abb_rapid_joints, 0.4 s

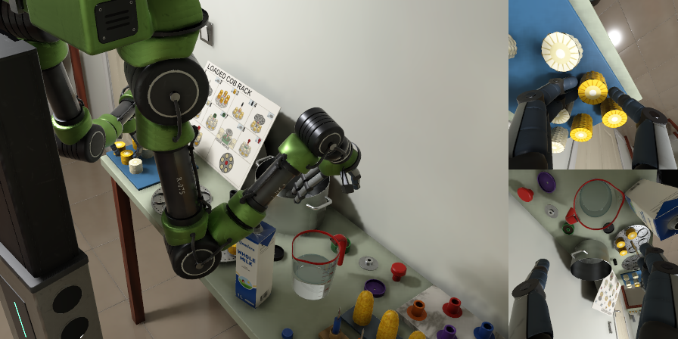R joints 26 -1 138 13 -94 -163, 445 -321 1167, 18 29 -94, -86 50 -1, 126, tips 0 -75 145, 12 74 147, -12 74 147. L joints 27 7 84 -40 -99 -82, 419 469 907, 0 0 -100, -63 77 0, 44, tips 0 31 145, 12 -31 146, -12 -30 147. Torso joints 785. Base. Camera -398 -859 1902, 61 55 -57, 69 -72 3
T_ROB_R: MoveAbsJ [26.5,-1.0,138.2,12.9,-93.9,-162.9], vmax, fine, tool0;
T_ROB_R: g_MoveTo 126.1;
T_ROB_R: Set_thumb [0.0,-75.4,145.3];
T_ROB_R: Set_index [11.5,73.7,146.7];
T_ROB_R: Set_middle [-11.5,73.7,146.7];
T_ROB_L: MoveAbsJ [26.9,7.4,84.2,-39.5,-99.1,-81.5], vmax, fine, tool0;
T_ROB_L: g_MoveTo 44.2;
T_ROB_L: Set_thumb [0.0,31.1,145.1];
T_ROB_L: Set_index [11.5,-30.6,146.3];
T_ROB_L: Set_middle [-11.5,-29.8,146.6];
Set_torso [784.5];
Set_base [0.0,0.0,0.0];

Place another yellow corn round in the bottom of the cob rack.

T_ROB_R: MoveAbsJ [26.5,-1.1,138.2,13.0,-93.9,-162.9], vmax, fine, tool0;
T_ROB_R: Set_thumb [0.0,-75.9,145.6];
T_ROB_R: Set_index [11.5,73.6,146.8];
T_ROB_R: Set_middle [-11.5,73.6,146.8];
T_ROB_L: MoveAbsJ [26.9,7.4,83.3,-39.4,-98.4,-80.9], vmax, fine, tool0;
T_ROB_L: g_MoveTo 36.7;
T_ROB_L: Set_thumb [0.0,30.0,145.2];
T_ROB_L: Set_index [11.5,-23.9,146.3];
T_ROB_L: Set_middle [-11.5,-26.2,146.6];
Set_base [0.0,0.1,0.0];
